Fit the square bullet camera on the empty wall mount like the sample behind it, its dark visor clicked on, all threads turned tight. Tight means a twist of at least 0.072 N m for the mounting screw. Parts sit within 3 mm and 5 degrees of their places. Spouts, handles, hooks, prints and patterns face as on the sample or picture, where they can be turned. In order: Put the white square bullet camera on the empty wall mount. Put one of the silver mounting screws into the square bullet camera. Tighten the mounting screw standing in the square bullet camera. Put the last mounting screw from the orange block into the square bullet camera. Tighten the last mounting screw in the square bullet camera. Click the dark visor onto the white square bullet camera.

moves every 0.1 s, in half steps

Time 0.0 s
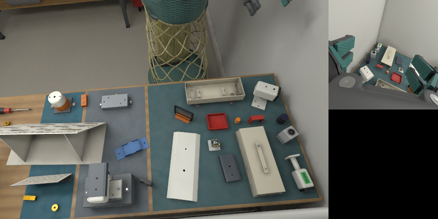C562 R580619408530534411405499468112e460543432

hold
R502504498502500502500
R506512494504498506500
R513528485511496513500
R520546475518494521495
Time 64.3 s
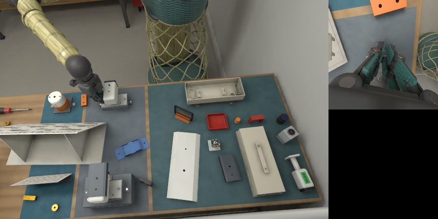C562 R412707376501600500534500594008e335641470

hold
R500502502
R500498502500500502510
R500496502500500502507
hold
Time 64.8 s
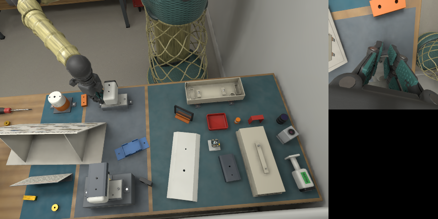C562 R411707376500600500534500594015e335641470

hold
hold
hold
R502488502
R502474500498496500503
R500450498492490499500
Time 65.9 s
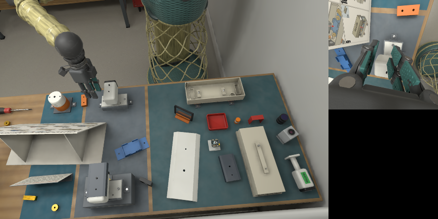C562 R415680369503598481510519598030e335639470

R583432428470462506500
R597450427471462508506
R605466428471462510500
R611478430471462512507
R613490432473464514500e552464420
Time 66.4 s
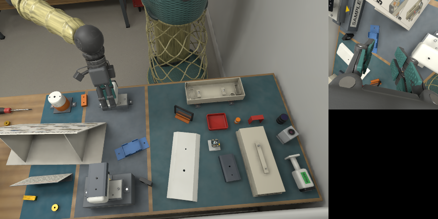C562 R441667350506590457474543587051e345625451

R616498434475464516506e560464418
R616506436479464516500e568462417
R616508438481466517506e572464419
R618514441481466519500
R618520441483466519506
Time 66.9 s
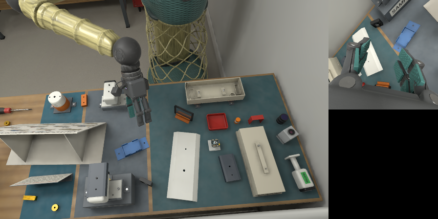C562 R468667334508583444444550566064e364615429

R616524444487468521500
R616528444490468523506
R616532446492468523500
R617534448496468522506e607494430
R613538448498468524500
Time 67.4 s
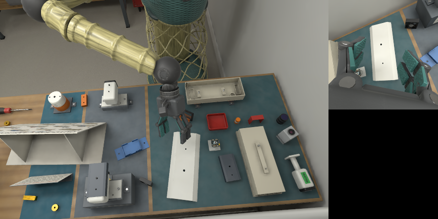C562 R499674319509579439418541541080e392609408

R612542446500466524504
R613546448502466524500
R611550450502468524500
R609554452504468522500
R607558452506468522500
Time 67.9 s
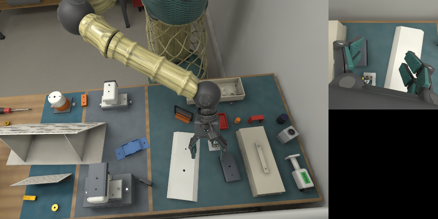C562 R529685304508582443403519514088e425611394

R601564453506468522500
R593568457505470520500
R574568467505476516500
R552560476503482510500
R529546486502490506500
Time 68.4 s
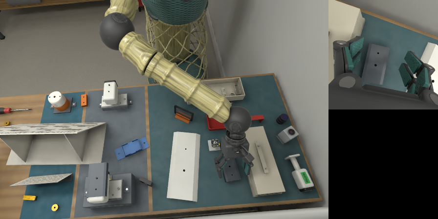C562 R553701293507586450401502488088e453622387

R512532493500496502500
hold
R500504502
R500500502500500500500
hold
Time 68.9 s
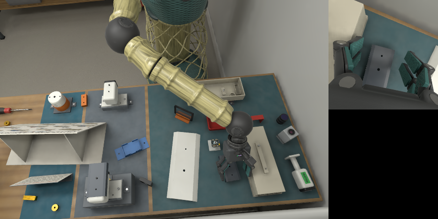C562 R555707292508587450401500485088e456625387

R500504500500500500485
R500516500500498500500
R498528500500496500484
R500528500
R500518500
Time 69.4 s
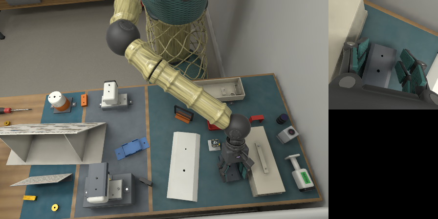C562 R555711291509587451401500483070e456627387

hold
R500500502
R500500502500500500460
R500500500500500500460
R500500500500500500460
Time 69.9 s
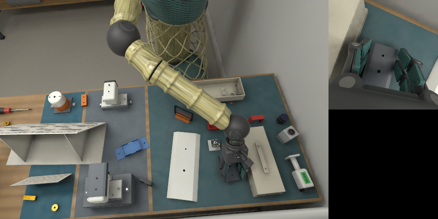C562 R555712292509587451401500483059e456628387

R500500500500500500490
R500500500500500500490
R500500500500500500490
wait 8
R500490500
R498476500
R496452502e490482501
R491434509
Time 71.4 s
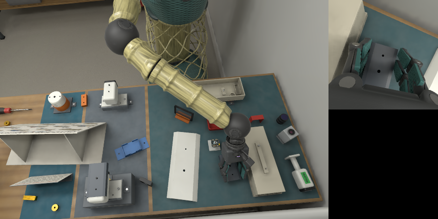C562 R555707292509587451401500483059e455625387

R469420522500502500500
R444414536
R425420549
R414430556502502500500
R408442559
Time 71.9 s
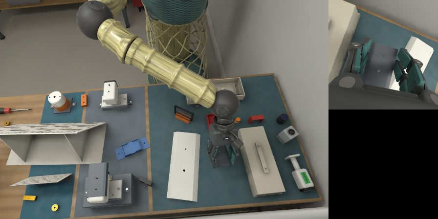C562 R539687302508586450401500484059e434611392

R406448561502502502500
R404452565502502502500
R402456565
R400462565502502500500e389486550
R398464565502504500500e390494554
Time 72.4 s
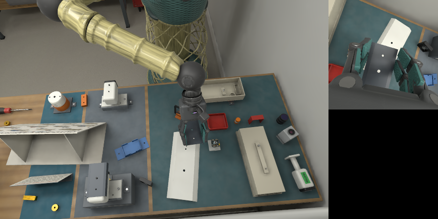C562 R513674319508586450401500486059e404602404

R399468567
R399470567
R399474567502502502500
R397476567
R397478567502502502500
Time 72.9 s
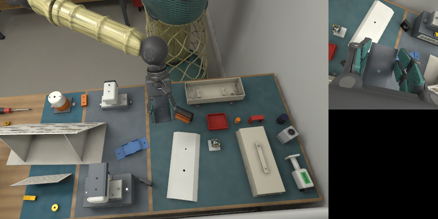C562 R486667337507586450401500487059e376603422

R397482569502504500500
R395486570
R395488570
R395494570502502502500
R395500570502504502500
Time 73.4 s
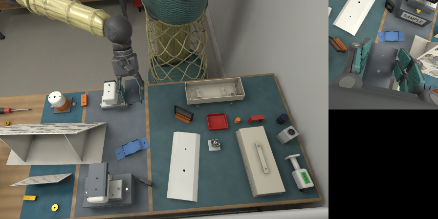C562 R457663356506586450401501489059e350615446

R395508570
R397516567500502502500
R404534563
R418552556502502502500
R448566536
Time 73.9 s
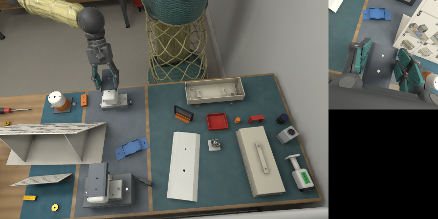C562 R432670373505586450400501491059e334640473

R477568516
R496552504
R502532502
R502512502
hold
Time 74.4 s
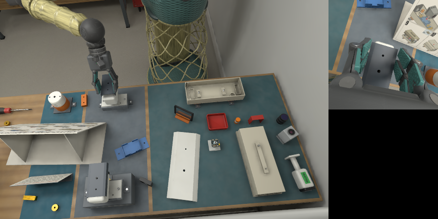C562 R429682375505587450400500491059e332645478

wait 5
R502498500
hold
hold
hold
R500508504
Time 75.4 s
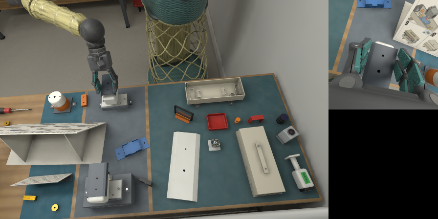C562 R429681375505587450400500491059e332645478

R498518506
R498520504
R500516502
R502510500
R500508500
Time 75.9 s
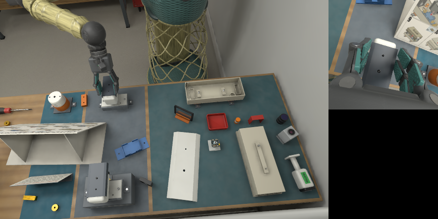C562 R429686375505587450400500491059e332646479

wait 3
R502502500
hold
R502506498
R502512498
R502520496
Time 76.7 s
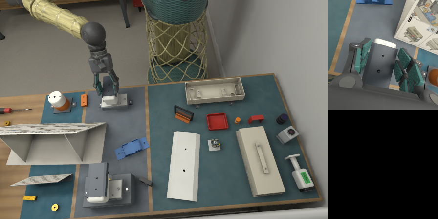C562 R429686375505587450400501491059e332646479

R502528494
R501534492
R501538490
R499540490
R499542490498500498500
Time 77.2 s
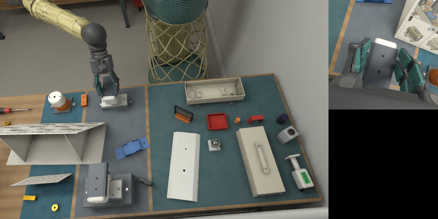C562 R429687375504587451400500491061e332645478

R499538490
hold
hold
R501528492
R502524494
R500514496
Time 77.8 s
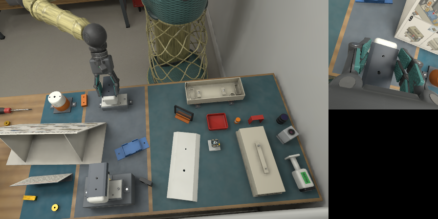C562 R429687375504587450400500491060e332646478

R500504498
R502500500
R502496500
hold
R502494500
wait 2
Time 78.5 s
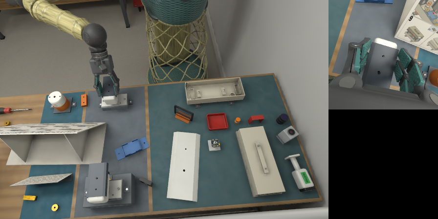C562 R429687375504587450400500491060e332646479

R502494500500500498517
hold
hold
R500500502
R500498502
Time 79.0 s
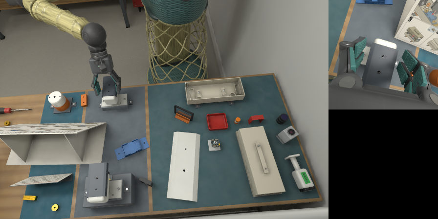C562 R429687375505587450400501491078e332646479

R500490500
R502476502
R502462502
R504446506
R505432514
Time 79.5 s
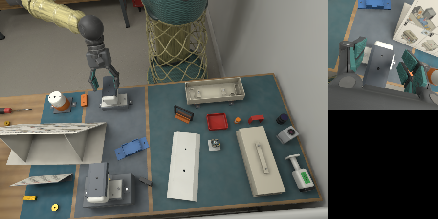C562 R429677376505586450400501491078e332645478

R505422520
R506418524
R508424522
R507436520
R507452514
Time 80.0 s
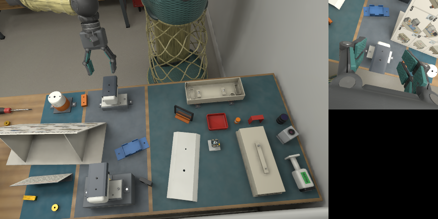C562 R430658382505586450400500491078e332643477

R505468510
R502482504
hold
hold
hold
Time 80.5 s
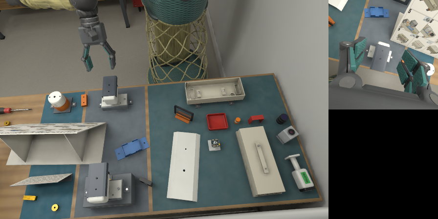C562 R430654382505587450400500491078e333641476

hold
hold
hold
hold
hold
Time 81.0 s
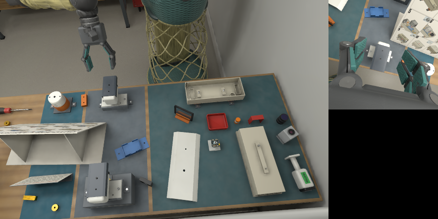C562 R430654382505587450400500491078e333641476

done
